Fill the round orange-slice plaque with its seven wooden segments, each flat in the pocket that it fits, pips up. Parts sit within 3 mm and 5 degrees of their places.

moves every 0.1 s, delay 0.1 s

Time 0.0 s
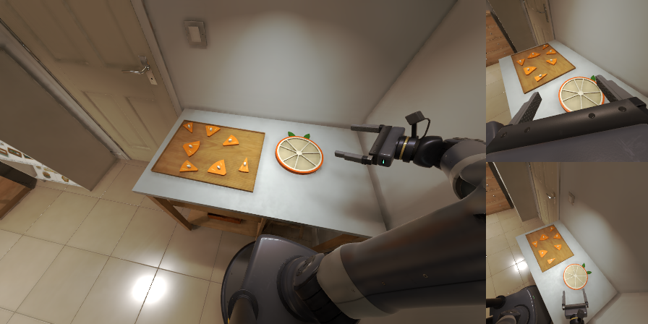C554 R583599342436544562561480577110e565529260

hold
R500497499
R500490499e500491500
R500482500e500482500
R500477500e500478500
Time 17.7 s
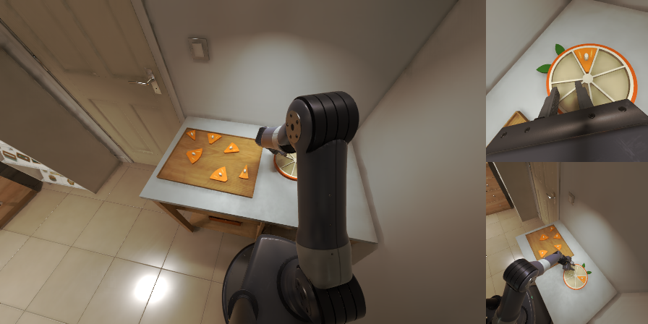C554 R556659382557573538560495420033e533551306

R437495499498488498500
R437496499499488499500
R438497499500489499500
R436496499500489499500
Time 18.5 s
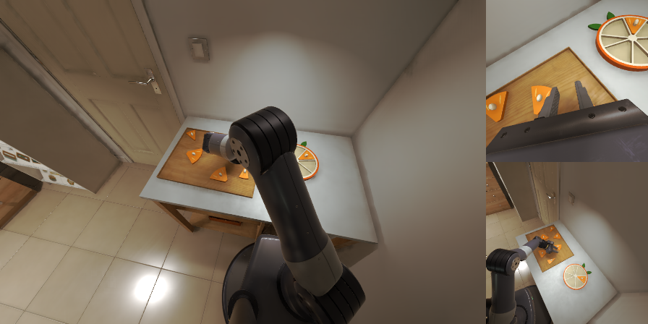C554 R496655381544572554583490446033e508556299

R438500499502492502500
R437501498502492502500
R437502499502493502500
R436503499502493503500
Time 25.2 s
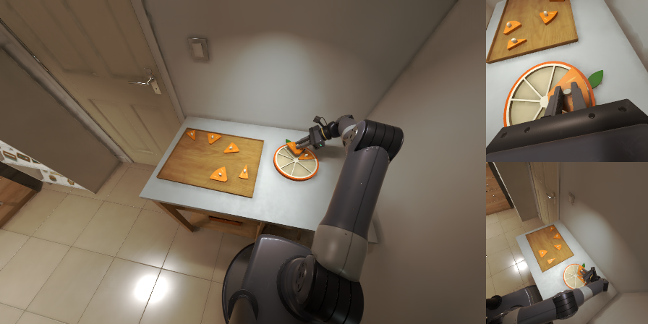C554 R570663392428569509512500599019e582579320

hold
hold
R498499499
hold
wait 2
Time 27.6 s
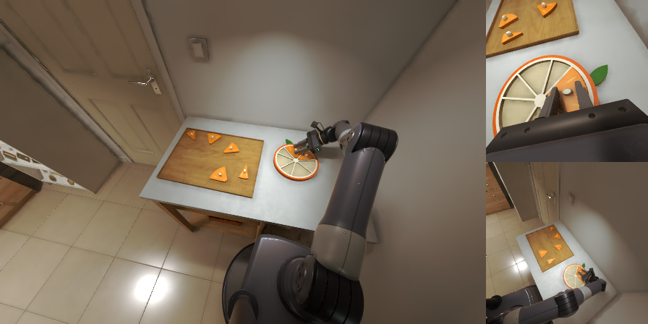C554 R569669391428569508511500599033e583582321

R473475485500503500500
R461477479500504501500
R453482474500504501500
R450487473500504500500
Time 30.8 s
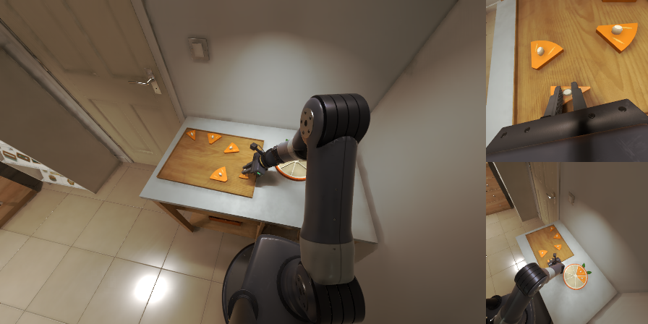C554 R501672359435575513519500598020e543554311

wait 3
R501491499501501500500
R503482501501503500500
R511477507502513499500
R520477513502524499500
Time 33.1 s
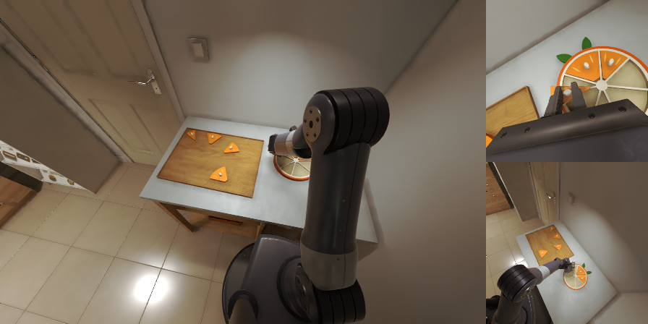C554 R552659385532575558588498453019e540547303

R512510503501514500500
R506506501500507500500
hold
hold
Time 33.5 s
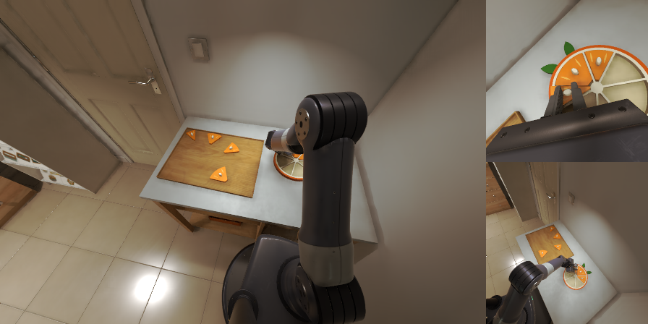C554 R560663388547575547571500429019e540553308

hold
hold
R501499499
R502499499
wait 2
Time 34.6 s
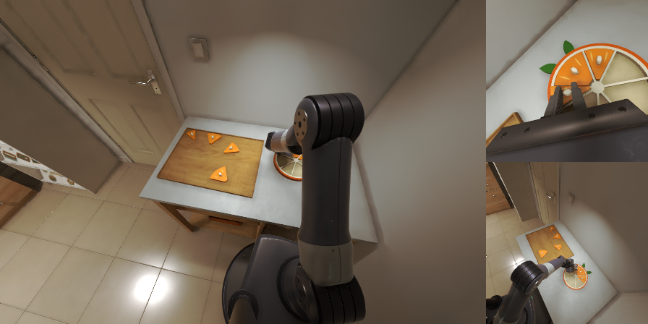C554 R560666388547574548571501429019e539554310

R501505499
R501506499
R501505499
R500504499
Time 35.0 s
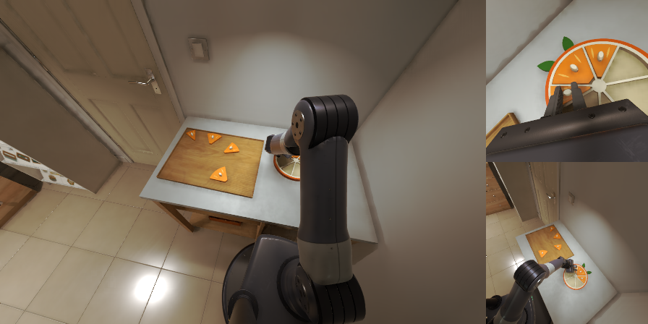C554 R560669388547574548571501429019e539556312

R500502499
hold
hold
R501499499500500500514
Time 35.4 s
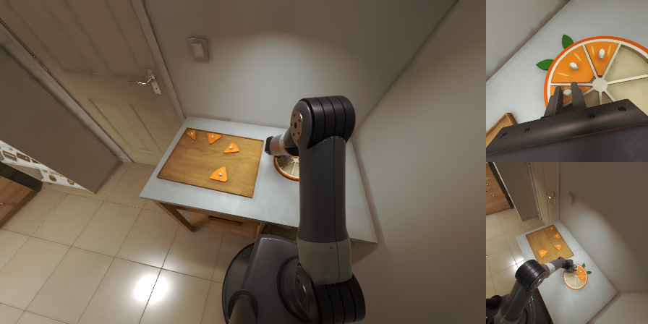C554 R560670388547574548571501429019e539557312

hold
hold
hold
R500498499
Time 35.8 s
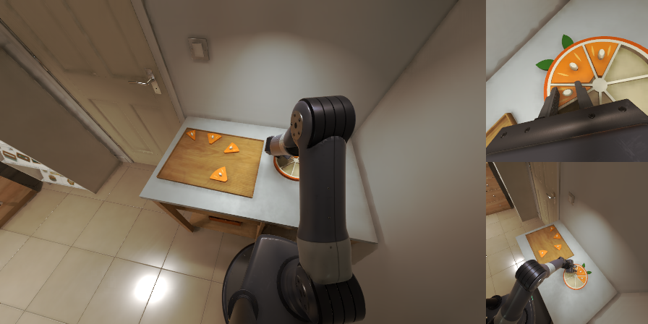C554 R560670388547574548571501429033e539557312

R500490499501500500500
R497482500501499500500
R482477504501496499500
R464477508501493499493
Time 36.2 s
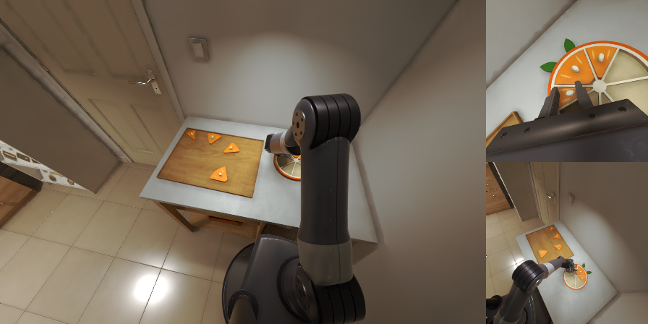C554 R558665388547573549571501430033e539555310

R450480511501491498500
R445486512501490498500
R441490513500489498500
R440491513500489498500
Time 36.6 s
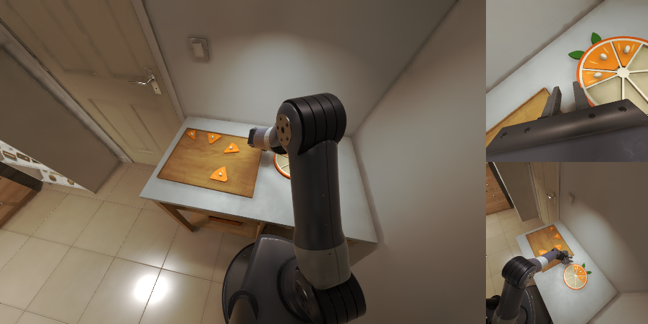C554 R539658392542572556579500439026e531553306

R439493513500490499500
R441495513500490499500
R441496513500491499500
R440497513500491500500
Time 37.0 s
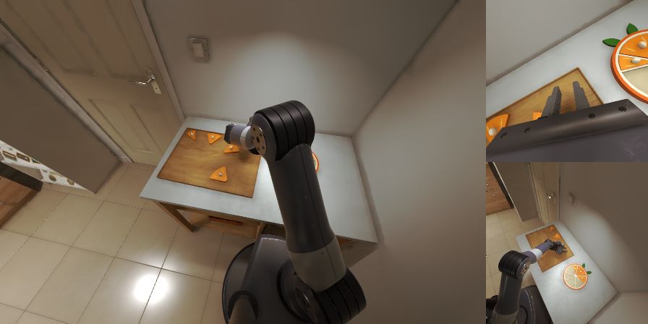C554 R509655399534571562589497454026e519557306

R438498513501491500500
R440500513501492500500
R440502513501492501500
R440503513501492502500
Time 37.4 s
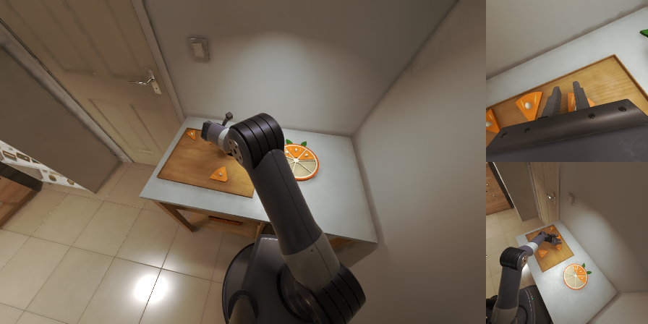C554 R482655405527570566594497465026e508565308

R444505512501493502500
R452508510501494502500
R467510507501495502500
R482510504
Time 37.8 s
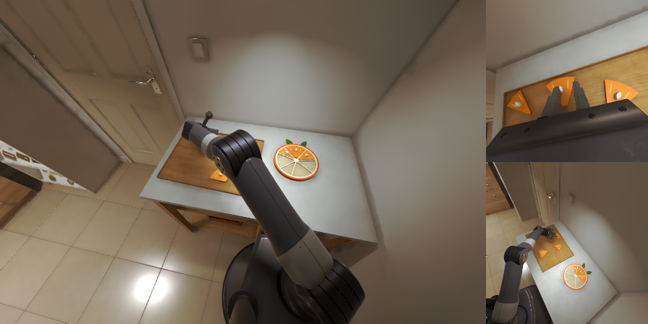C554 R459658410518570569597500474026e498579310

R492506501
hold
hold
hold
hold
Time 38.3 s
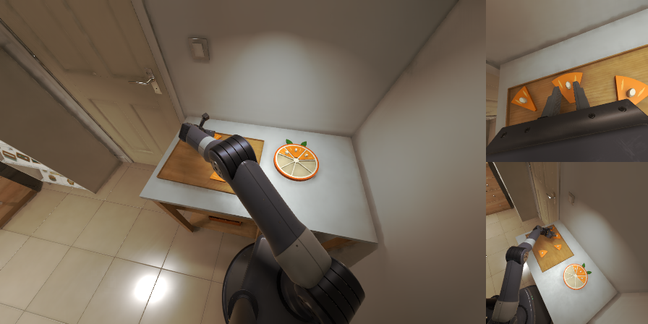C554 R456661410517570569597500476026e495584311

R501507505
R502516511500499499500
R503522514
R503520512500500500500
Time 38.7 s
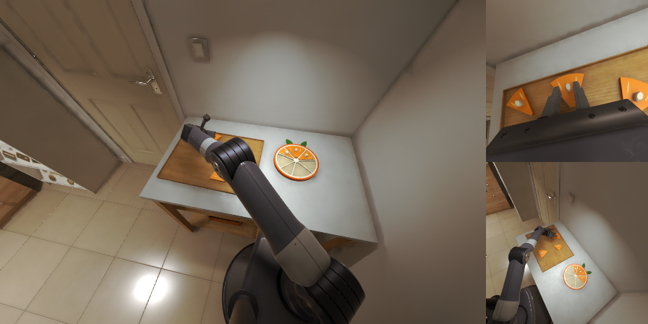C554 R456666414517570569597499477026e495588312

R503515509
R502509506
R501504502
hold
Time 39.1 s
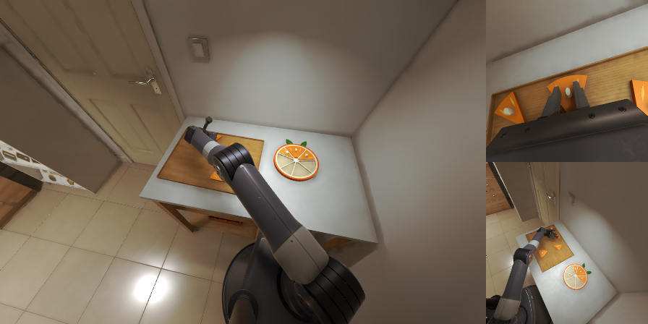C554 R457672417517570569597499476026e495596315

R501500499
R501500499500500500474
hold
hold
hold
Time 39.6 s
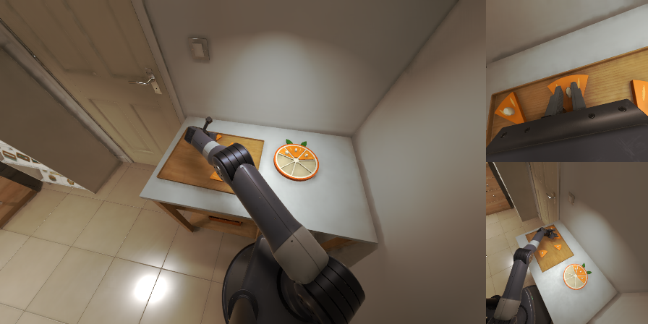C554 R457672418517570569597500476013e495597316

hold
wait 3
R501491499
R503482499501498499500
R512473496503493496500
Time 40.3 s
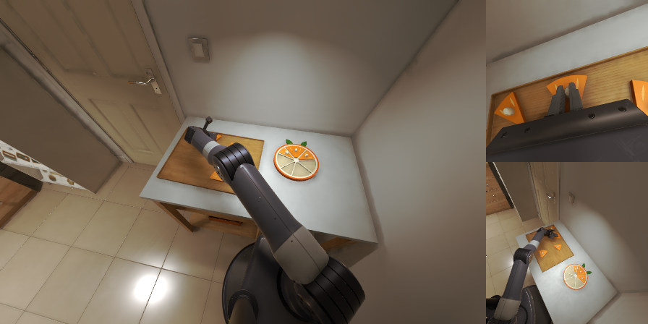C554 R457671417517570569597499476011e495596315

R524470492504487492500
R535472488504480490500
R542478484503475489500
R547484481501472491500
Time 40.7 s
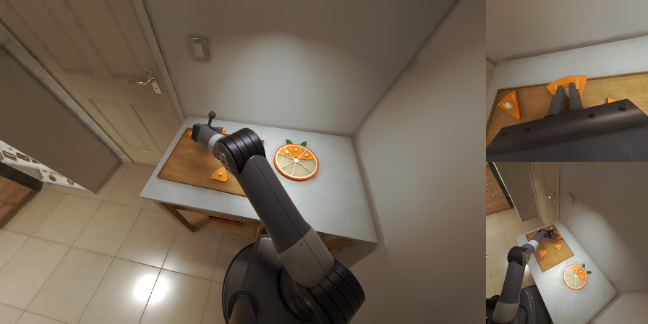C554 R464661416512566575599492491011e502576312

R550488479499471493500
R550492478498472495500
R549495477497473497500
R539498480498479499500
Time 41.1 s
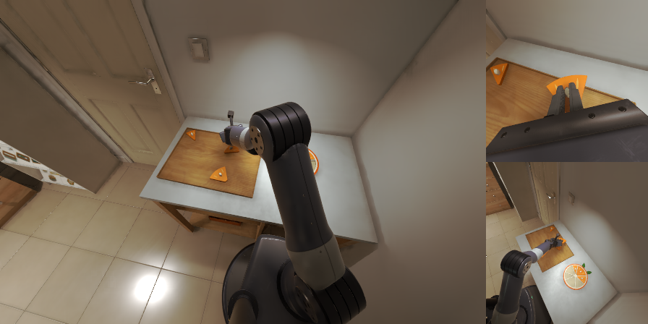C554 R487653407485564575591479537011e521557307

R528499486500486501500
R522499490501489501500
R522498491501490501500
R524498490501489501500
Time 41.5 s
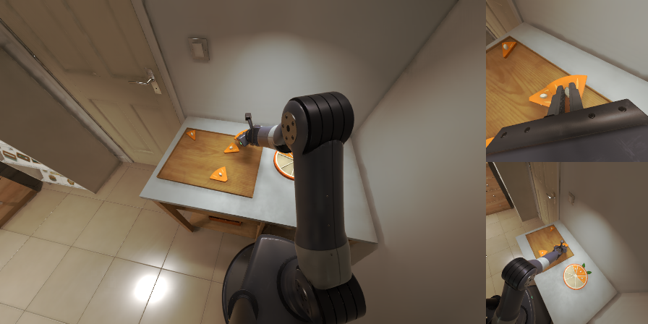C554 R500653401468565569579479557011e534551306

R533499485500484502500
R545499480499479504500
R551501476497476505500
R553503474495474504500
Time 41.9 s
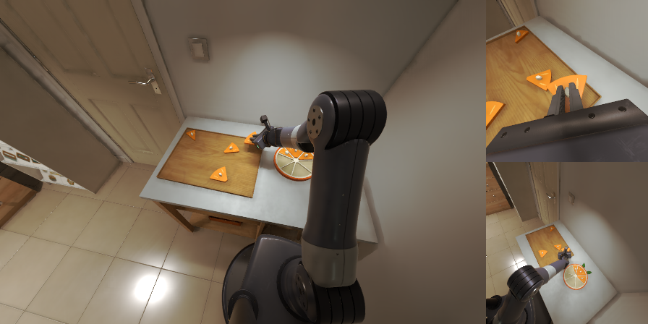C554 R515652395450564559563480575011e547550306

R553506473494472501500
R554510472493471499500
R549514475492472498500
R545517478491474497500
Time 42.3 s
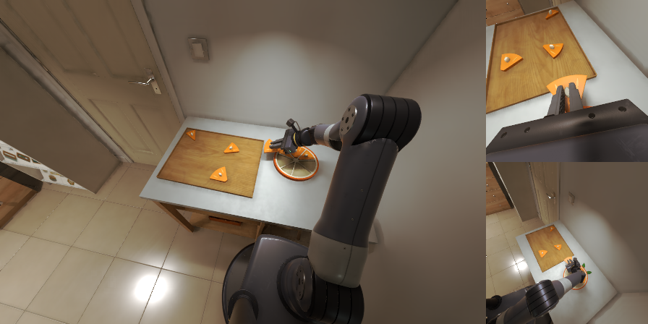C554 R538655383430566528528489595011e565555310

R532517484492481497500
R517515491495490498500
R506510496498496499500
hold
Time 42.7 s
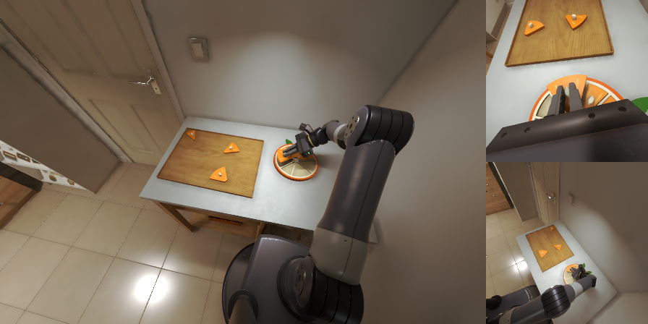C554 R552662376428570501500499600011e573565315

hold
hold
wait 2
R499499500500499500500
hold
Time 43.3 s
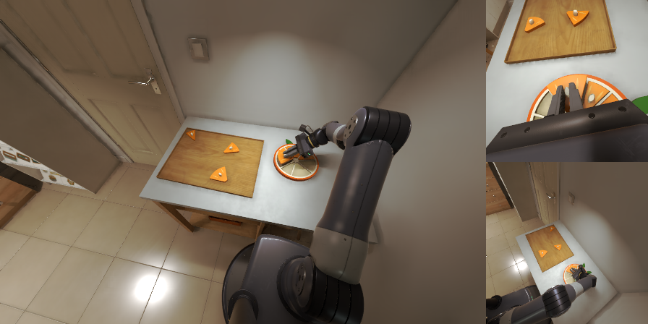C554 R552663376429570499499499600011e573566316

R500499499500500500500
hold
R500499499
R500500499
R500504498
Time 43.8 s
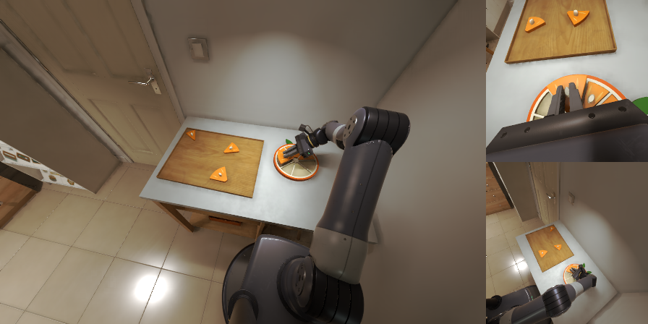C554 R552663376429570499498500600011e573567316

R500509497
R500510497
R500507498
R500506499
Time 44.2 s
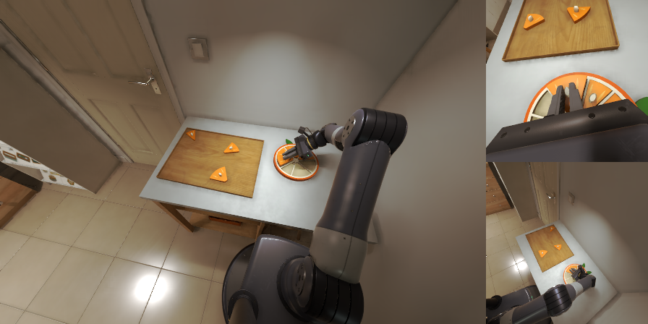C554 R552667376429570499498500600011e574568317

R500506499
R500506499
R500504499
hold
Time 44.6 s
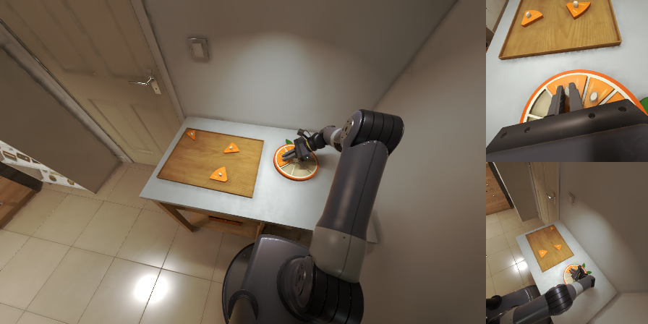C554 R552670376429570499498500600011e574570318

R500500499
hold
hold
R500499499500500500515
hold
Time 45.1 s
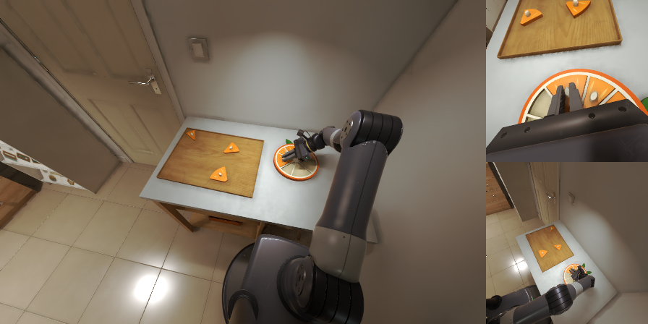C554 R552670376429570499498500600011e574570319

hold
hold
R500495499
R500487499
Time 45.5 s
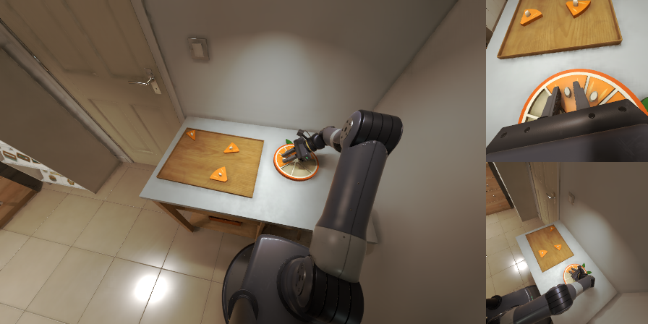C554 R552670376429570499498500600026e574570318

R491479496501497500500
R474476492501493499500
R457479489501489498507
R445484486500485499500
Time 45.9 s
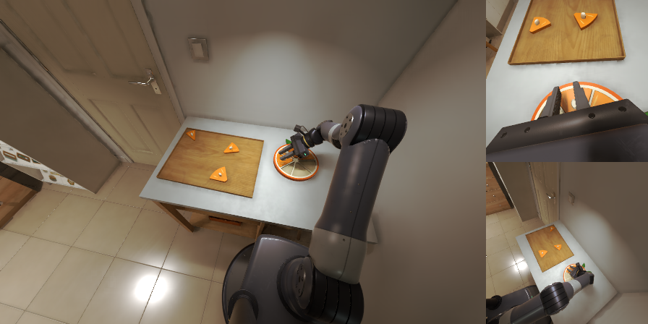C554 R547663374429571496493499600026e570565316

R440489484499483499500
R439493484500483499500
R440495484500483499500
R440498484500482498500
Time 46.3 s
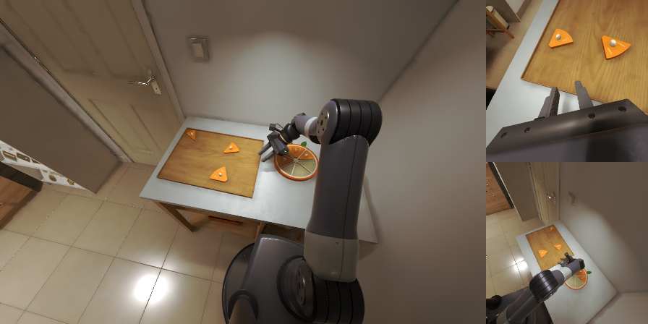C554 R518658367435572478467499594033e555560316

R439500484501482498500
R441503484501482499500
R444506485502483499500
R448509487502485499500
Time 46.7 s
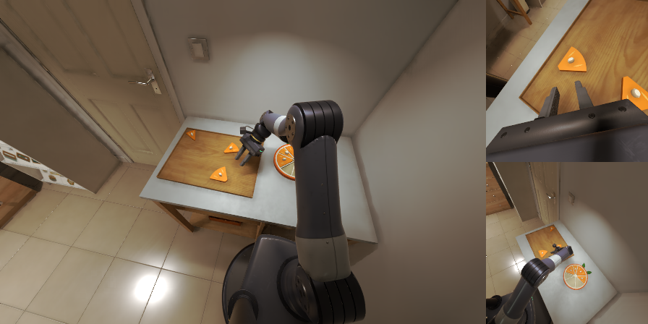C554 R492659360446575462442500582033e538562317

R459511489501488500500
R473513492500492500500
R487511495499496500500
R496504498
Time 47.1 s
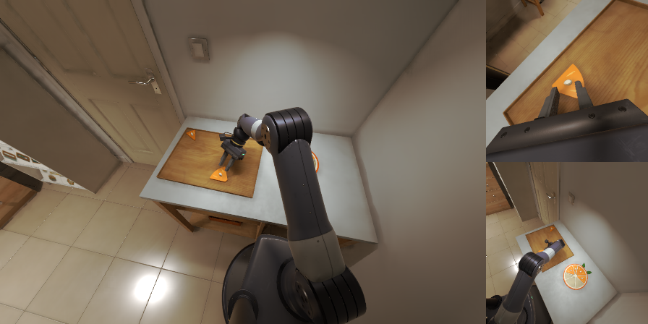C554 R477664357453576455431500572033e526568318

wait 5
R501499499
hold
R501499499
hold
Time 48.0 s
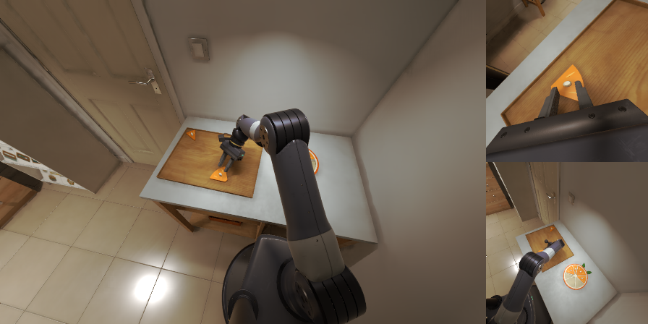C554 R476665356453575454430500571033e525570319

R501499499
R501500498
R498504496501500500500
R494510493
R492513490
R493513490
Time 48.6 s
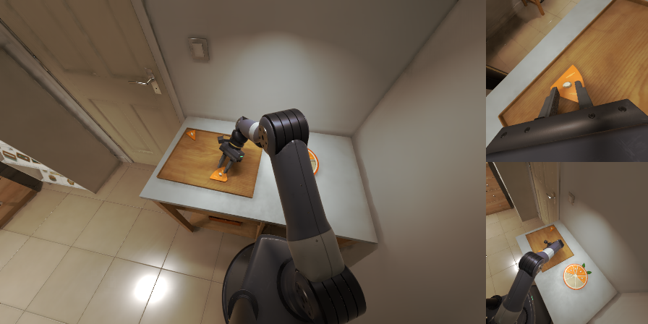C554 R475667355453576454430500571033e524570319

R494511492
R496507495
R498503497
hold
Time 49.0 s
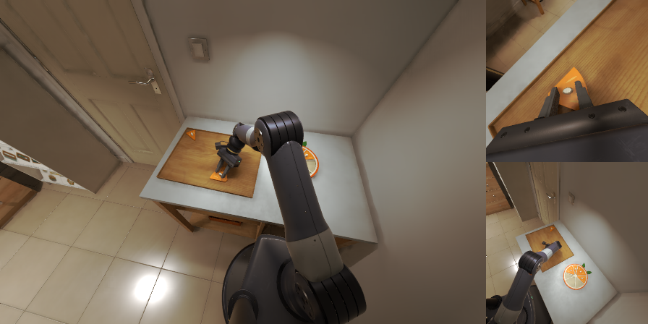C554 R472672352453576454430500571033e522572319

hold
R500500499500500500467
hold
hold
hold
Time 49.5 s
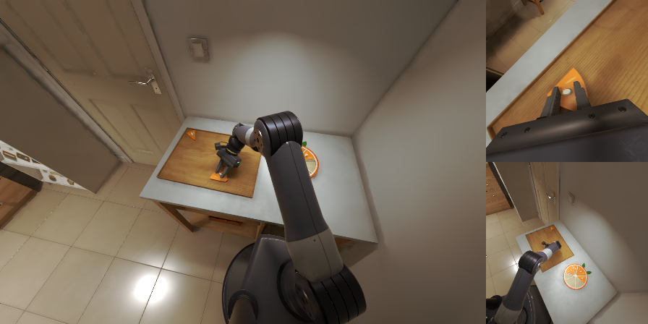C554 R472672352453576454430500571025e521572319

hold
hold
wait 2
R501490499501499500500
R504481499503498500500
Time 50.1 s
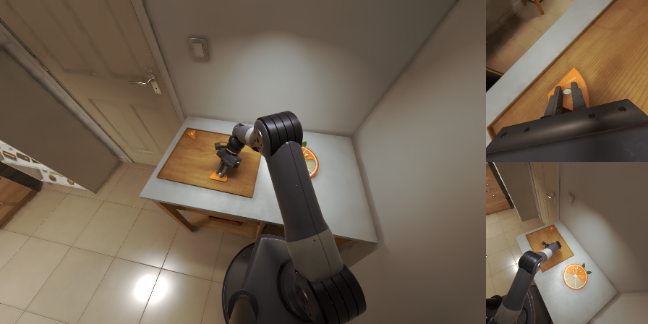C554 R472672352453576454430500571019e521572319

R517473500510491499500
R531472502517483497500
R542476503521476495500
R547483503521472493500
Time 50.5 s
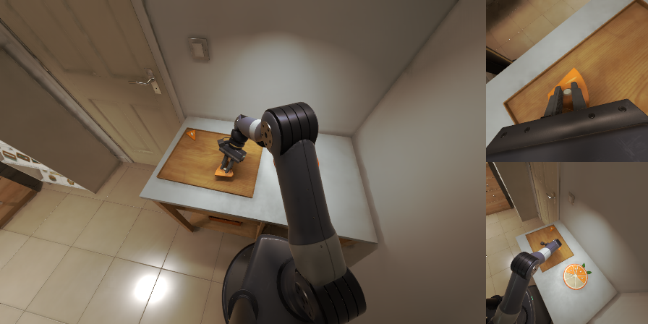C554 R481661353463585462418490557019e525562313

R549488503519470491500
R550491504517468490500
R550493504514467489500
R551494504512466488500
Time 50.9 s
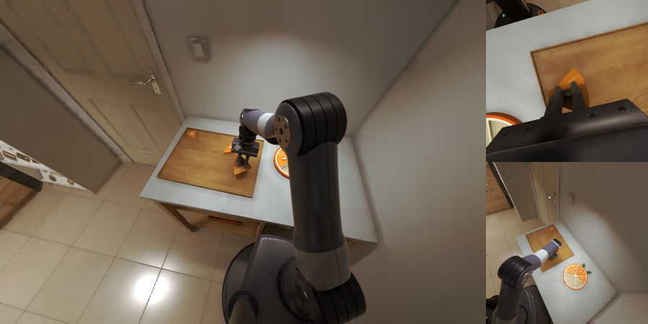C554 R502657355489596476401491511019e529551304

R550495504510466487500
R550496503507465486500
R550497503503465485500
R550498503501466485500
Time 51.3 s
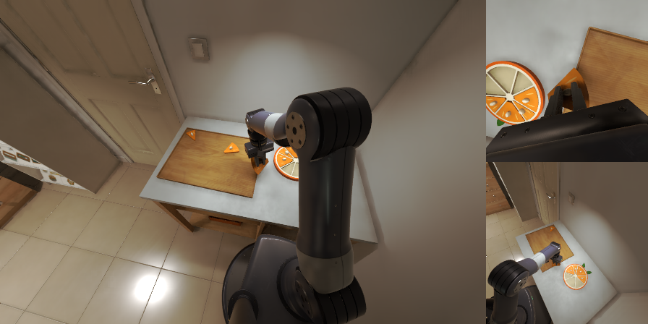C554 R523655357517598490409511461019e533546299

R548499503498467485500
R548499503496466484500
R547501503493467484500
R548502502491467484500
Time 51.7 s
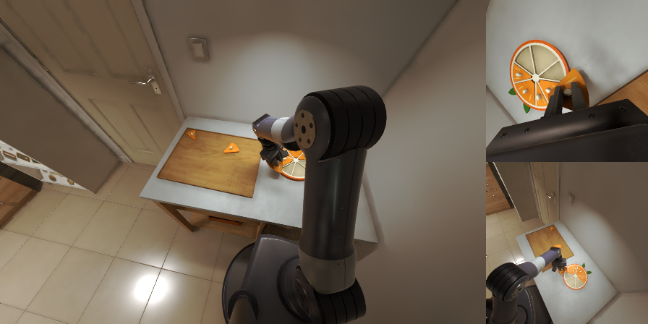C554 R541655358538593500438525426019e535544297

R547504502489468484500
R546506502486468484500
R542510502485471486500
R538513501485475488500
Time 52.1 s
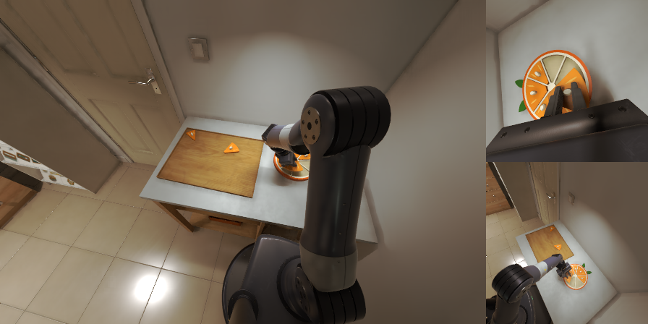C554 R564657360558581509492517402019e539545299

R526515500488483491500
R515514500492490495500
R507509499496495497500
R503503499499499499500
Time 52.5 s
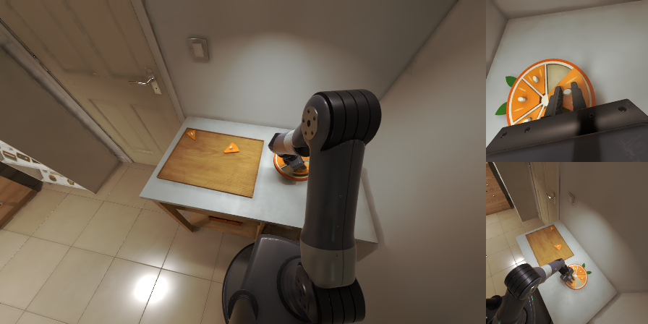C554 R573663360564576510514501401019e541549305

hold
hold
R500505499501500500500
R499510499502500500500
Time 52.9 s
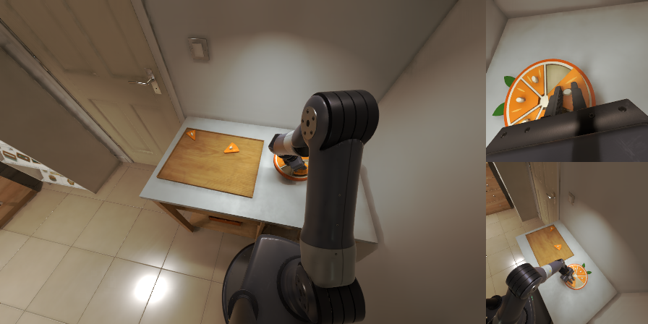C554 R574664360565575510515500401019e541550306

R500510499
R500508499
R501506499
R501506499
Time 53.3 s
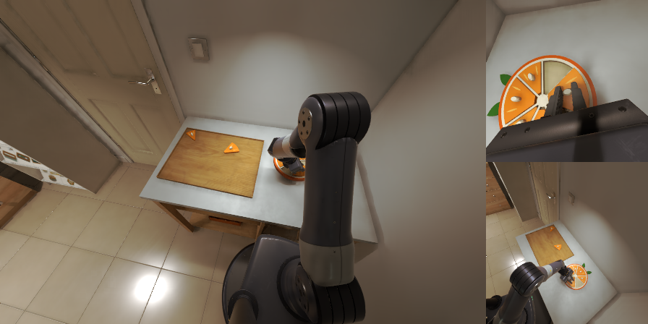C554 R573668360565575511515502401019e541552308

R501506499
R500505499
hold
hold
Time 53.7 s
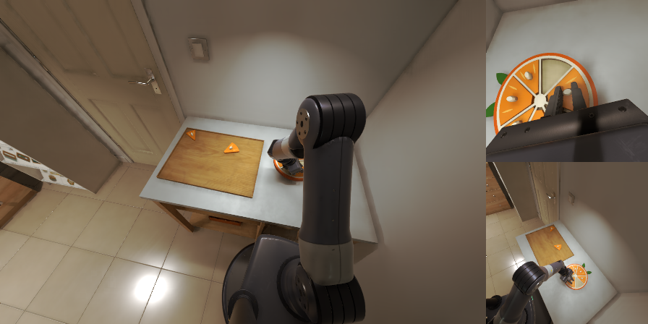C554 R574670360565575511515502401019e541554310

R500500499500500500514
hold
hold
hold
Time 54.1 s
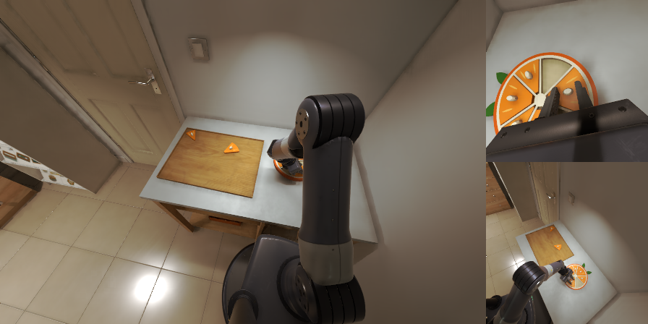C554 R573671360565575511515501401033e541554310

R501498499
R501492499
R501485499
R501476499
R501471499
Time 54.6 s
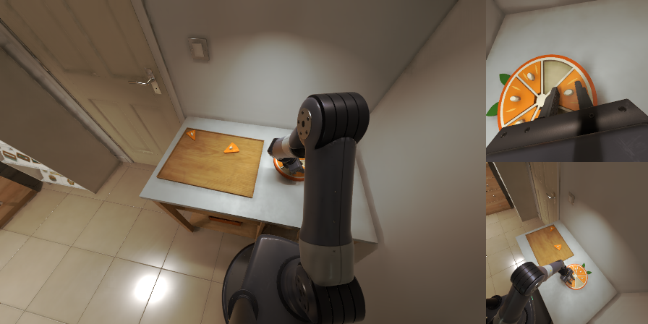C554 R574668360565575511515502401033e541552308

R500474499
R500481499
R500489500
hold
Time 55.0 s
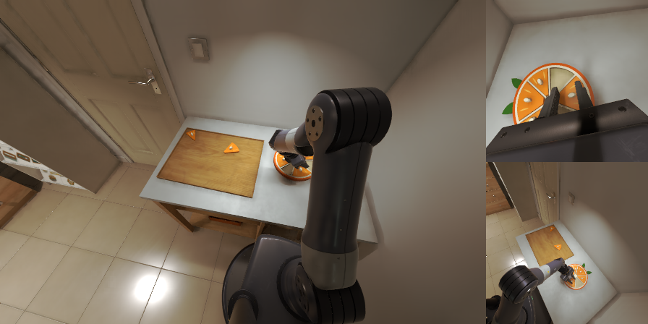C554 R573657360565575511515502401033e542546302

hold
hold
hold
B499501500
B493506503
